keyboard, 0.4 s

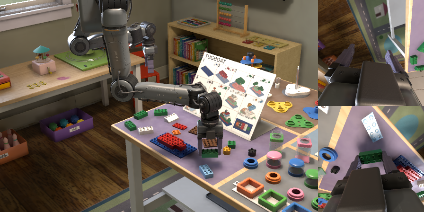R 165 893 1429, 1 100 0, -100 1 3, 63. L -80 813 2152, 0 100 0, 17 0 -99, 94. Base. Camera 952, -2 44 90, 100 3 0

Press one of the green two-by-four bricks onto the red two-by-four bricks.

R> a62 r5 w75 e18 x10
